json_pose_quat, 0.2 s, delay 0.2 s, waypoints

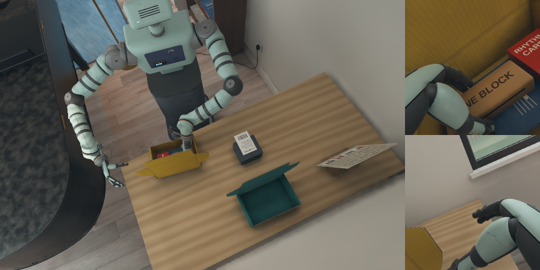R 613 -323 171, 29 88 -38, 95 -31 0, 81, tips 13 -10 103, 18 89 104, 3 90 105. L 540 -33 35, -2 -24 -97, -100 -3 3, 52, tips 13 -7 105, 18 -72 105, 3 -71 105. Base. Camera 987 101 1250, -40 -1 -92, 21 97 -11
{"right": {"position": [0.613, -0.323, 0.171], "rotation": [0.328, -0.672, -0.487, -0.452], "gripper": 0.081, "thumb": [0.013, -0.010, 0.103], "index": [0.018, 0.089, 0.104], "middle": [0.003, 0.090, 0.105]}, "left": {"position": [0.540, -0.033, 0.035], "rotation": [0.095, 0.714, -0.689, 0.080], "gripper": 0.052, "thumb": [0.013, -0.007, 0.105], "index": [0.018, -0.072, 0.105], "middle": [0.003, -0.071, 0.105]}, "base": [0.000, 0.000, 0.000]}

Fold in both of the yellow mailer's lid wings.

{"right": {"position": [0.613, -0.321, 0.172], "rotation": [0.328, -0.674, -0.486, -0.450], "thumb": [0.013, -0.011, 0.103]}, "left": {"position": [0.542, -0.032, 0.035], "gripper": 0.053, "thumb": [0.013, -0.006, 0.105], "middle": [0.003, -0.072, 0.105]}}
